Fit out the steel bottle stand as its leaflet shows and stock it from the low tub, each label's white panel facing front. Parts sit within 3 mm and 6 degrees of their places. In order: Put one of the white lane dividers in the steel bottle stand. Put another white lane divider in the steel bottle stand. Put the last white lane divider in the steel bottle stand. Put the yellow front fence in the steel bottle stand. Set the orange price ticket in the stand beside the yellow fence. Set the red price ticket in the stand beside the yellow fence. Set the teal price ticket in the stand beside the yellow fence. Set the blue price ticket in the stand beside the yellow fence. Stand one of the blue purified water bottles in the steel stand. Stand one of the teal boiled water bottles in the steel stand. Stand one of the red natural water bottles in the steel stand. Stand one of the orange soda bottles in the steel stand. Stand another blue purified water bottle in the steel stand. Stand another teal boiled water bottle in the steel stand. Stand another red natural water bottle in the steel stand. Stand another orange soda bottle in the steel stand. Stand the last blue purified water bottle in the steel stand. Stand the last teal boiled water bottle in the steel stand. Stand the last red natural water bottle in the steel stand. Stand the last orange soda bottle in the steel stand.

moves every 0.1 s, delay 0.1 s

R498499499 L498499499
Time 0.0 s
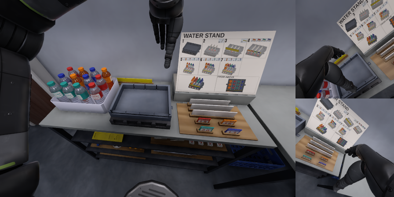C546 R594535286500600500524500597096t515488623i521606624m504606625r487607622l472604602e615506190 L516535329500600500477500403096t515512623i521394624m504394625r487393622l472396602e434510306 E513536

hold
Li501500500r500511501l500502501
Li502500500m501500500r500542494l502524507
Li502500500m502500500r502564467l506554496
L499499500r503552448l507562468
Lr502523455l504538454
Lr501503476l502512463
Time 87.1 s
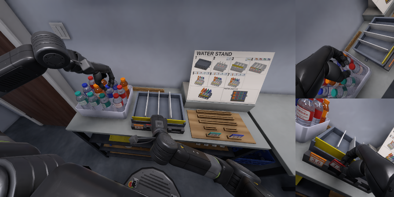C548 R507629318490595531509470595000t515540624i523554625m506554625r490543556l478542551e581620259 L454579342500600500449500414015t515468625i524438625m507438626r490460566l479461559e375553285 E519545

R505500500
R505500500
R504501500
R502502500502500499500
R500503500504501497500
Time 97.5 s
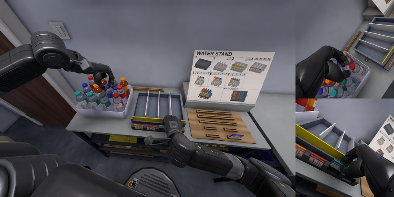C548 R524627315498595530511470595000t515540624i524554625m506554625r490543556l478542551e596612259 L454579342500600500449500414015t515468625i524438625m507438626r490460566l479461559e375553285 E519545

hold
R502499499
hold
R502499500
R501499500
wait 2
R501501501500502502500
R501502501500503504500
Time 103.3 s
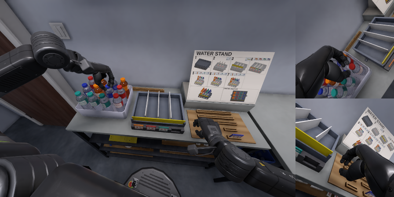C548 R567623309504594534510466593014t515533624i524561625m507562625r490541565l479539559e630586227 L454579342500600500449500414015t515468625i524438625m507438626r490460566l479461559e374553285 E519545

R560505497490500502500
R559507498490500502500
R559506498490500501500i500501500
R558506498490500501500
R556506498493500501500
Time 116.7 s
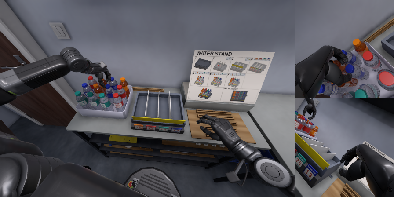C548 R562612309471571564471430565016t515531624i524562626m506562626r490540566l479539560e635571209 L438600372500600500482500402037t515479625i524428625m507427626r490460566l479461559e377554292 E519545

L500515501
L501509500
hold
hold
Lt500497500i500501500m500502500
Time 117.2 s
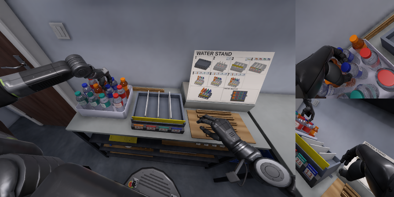C548 R562612309471571564472430565016t515531624i524562626m506562626r490540566l479539560e635571208 L438605372500600500482500402037t515479625i524428625m507427626r490460566l479461559e377554292 E519545

Lt500492500i500507500m500508500
Lt500487500i500512500m500513500
Li500511500m500508500
Lt500495498i499499499m499502498
L500500500t502482493i499502497m499506495r500500497l500500498
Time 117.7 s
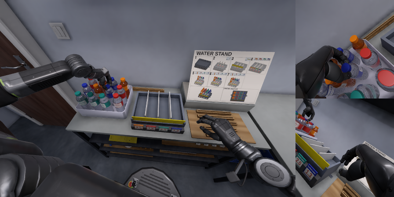C548 R562612309471571564472430565016t515531624i524562626m506562626r490540566l479539560e635571208 L438605372500600500482500402025t515473625i524434625m506433626r490460566l479461559e377554292 E519545

Lt503471488i498509496m499512493
Li498512496m500515493r500500497l501500497
Lt502473490i498515496m500517493r500500497
L501495500r500500497l501500498
L501492500500502501500i498514496r500500497l500500498
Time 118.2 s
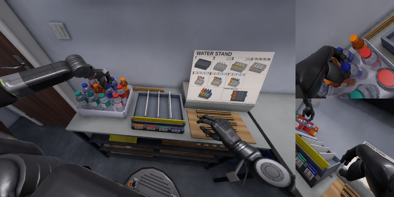C548 R562612308471571564472430565016t515531624i524562626m506562626r490540566l479539560e635571208 L438605372500600500482500402022t515470624i524434625m507433625r490460561l479460556e377554292 E519545

L501483500500505501500m499516494r500500497l500500498
L501476500500507500500
L500465500500510500500r500499497l500499498
L501457500500513500500
L501449500500515500500
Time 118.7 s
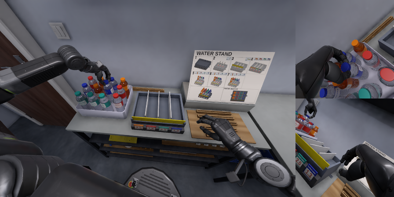C548 R562612308471571564471430565016t515531624i524562626m506562626r490540566l479539560e635571208 L438592372500600500469500405022t515470624i524434625m506433625r491459558l479460553e377553291 E519545

L501444499500517500500r499499499l500499498
L502443499500519500500
L505443498500519500500
L510449496500519500500r500498499e511484514
L517457493500519500500e511483514
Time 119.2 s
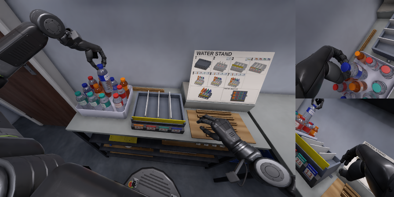C548 R562612308471571564472430565016t515531624i524562626m506562626r490540566l479539560e635571208 L439566371500600500441500419022t515470624i524434625m506433625r490458556l478459551e381548296 E519545

L525467490500519500500
L533475487500519500500
L541484485500519500500
L548491482500519500500
L553498483499519500500
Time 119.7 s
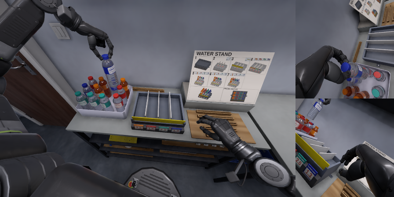C548 R562612309471571564472430565016t515531624i524562626m506562626r490540566l479539560e635571208 L459555364500600500416500446022t515470624i524434625m506433625r490457556l478459551e387542304 E519545

L555501485499518500500e521490520
L556504490500518500500e525489522
L556505493500518500500
L556507497500519499500
L556508500500519499500
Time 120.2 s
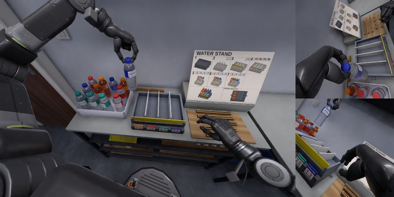C548 R562612308471571564472430565016t515531624i524562626m506562626r490540566l479539560e635571208 L484558360499600500404499473022t515470624i524434625m506433625r490457556l478459551e401538316 E519545

L557509503500519499500
L557509503500519500500e549498526
L556510503500519500500t501473489e550499522
R500499499 L556510503501519500500e553500519
L555509503501518499500e557502517
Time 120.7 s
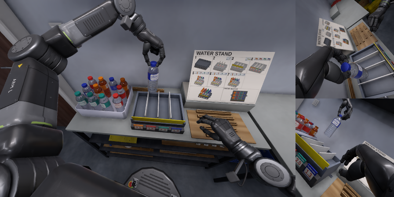C548 R562612308471571564472430565016t515531624i524562626m506562626r490540566l479539560e635571208 L513564362499600499400499506022t515470624i524434625m506433625r490457556l478459551e426537328 E519545

L555509503500518499500e561504513
L551511503500517499500e561507509
L547513503501516500500e559506503
L539516503501513500500
L530519502500510499500
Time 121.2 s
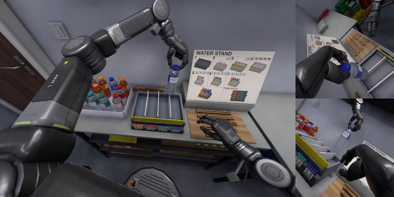C548 R562613308471571564472430565016t515531624i524562626m506562626r490540566l479539560e634571208 L539572364499600500407499536022t514470624i524434625m506433625r490457556l478459551e456541332 E519545

L520525502500507499500
L513527502501505500500
L506528502501503500500
L502526501
L499521500
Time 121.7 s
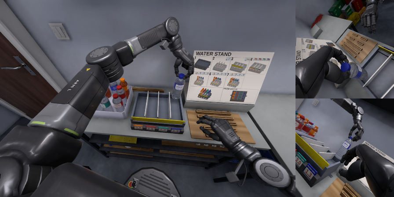C548 R562612308471571564472430565016t515531624i524562626m506562626r490540566l479539560e634571208 L545587365500600500409500542022t514470624i524434625m506433625r490457556l478459551e465549332 E519545

L498517500
L498511500
L499507500e499501500
hold
hold
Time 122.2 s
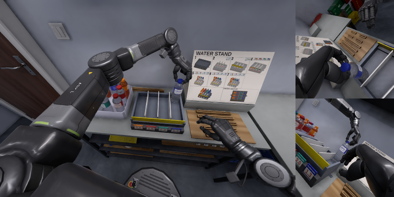C548 R562612308471571564472430565016t515531624i524562626m506562626r490540566l479539560e634570208 L545591365500600500409500542022t514470624i524434625m506433625r490457556l478459551e464551332 E519545

L498497499
hold
hold
hold
hold
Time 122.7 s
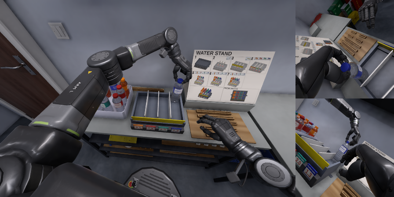C548 R562612308471571564472430565016t515531624i524562626m506562626r490540566l479539560e634570208 L545591365500600500409500542022t514470624i524434625m506433625r490457556l478459551e464551332 E519545

L498497498
hold
hold
hold
L498499499
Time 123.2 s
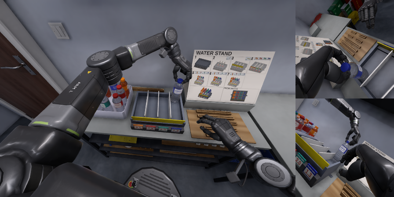C548 R562612308471571564472430565016t515531624i524562626m506562626r490540566l479539560e634570208 L545591365500600500409500542022t514470624i524434625m506433625r490457556l478459551e463551332 E519545

L497500499
L497501499
L497501499
L498501499
L498501499
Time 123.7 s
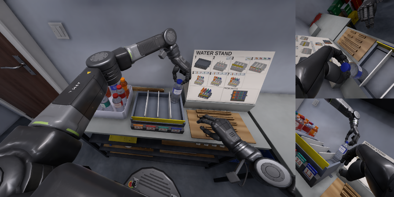C548 R562612308471571564472430565016t515531624i524562626m506562626r490540566l479539560e634570208 L544593365500600500409500542022t514470624i524434625m506433625r490457556l478459551e462552332 E519545

L499500499
L499502499t502479493i498510497m500513495
L498501500t501493498i499503499m500505498
L497499500t500501500i500499500m500499500
L496499500t500501500
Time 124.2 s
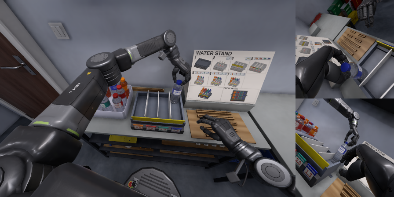C548 R562612308471571564472430565016t515531624i524562626m506562626r490540566l479539560e634570208 L544594365500600500409500542025t514472624i524433625m506432626r490457556l478459551e462552333 E519545

L498499500t500501500i500498500m500498500
Lt500502500i500498500m500498500
Lt500503500i500497500m500497500
Lt500502500i500497500
Lt500502500i500498500m500499500r500500501l500500501
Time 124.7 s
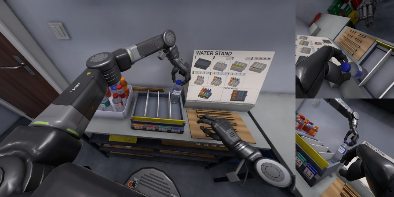C548 R562612308471571564472430565016t515531624i524562626m506562626r490540566l479539560e634570208 L543594365500600500409500542032t514475624i524429625m506428626r490457556l478459551e462552333 E519545

Lt500502500i500500501m500501500r500502504l500501503
Li500501500r500501503l501503504
Lt501501500i500501500r500502506l501502505
Ll500501503
Lr500500504l500500502
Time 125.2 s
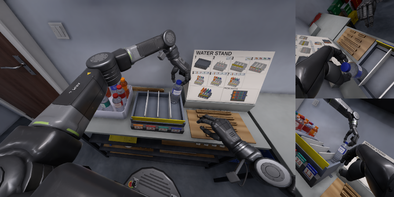C548 R562612308471571564472430565016t515531624i524562626m506562626r490540566l479539560e634570208 L543594365500600500409500542032t515477624i524430625m506429626r490460563l478461556e462552333 E519545

L498493499r500500502l500500502
L497482499r500500502
L487477498500497500500t500501500i500499500r500500502l501500502
L470482496500493500500r500500502
L454492495500488500500l500500501e440496502
